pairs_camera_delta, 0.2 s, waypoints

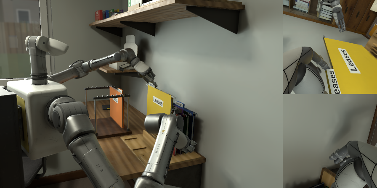R 197 182 1067, 30 -3 95, 60 78 -17, 104, tips 9 -10 133, 25 112 135, 7 113 135, -11 113 131. L 63 -63 1412, 56 73 40, -44 -16 89, 54, tips 11 -2 134, 17 -97 136, 7 -49 68, -11 -46 61. Base. Camera 619, 2 -98 -22

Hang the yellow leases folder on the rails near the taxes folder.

R: position x=+0 y=+0 z=+0 index index_x=+0 index_y=+0 index_z=+0 ring ring_x=+0 ring_y=+0 ring_z=+0 | L: position x=-1 y=-2 z=-1 rotation rx=-0.4 ry=+0.1 rz=-0.3 grip=-15 thumb thumb_x=+2 thumb_y=-31 thumb_z=-2 index index_x=+0 index_y=+30 index_z=-2 middle middle_x=+0 middle_y=+0 middle_z=+0 ring ring_x=+0 ring_y=+0 ring_z=+0 | base forward=+0 left=+0 turn_left=+0.0
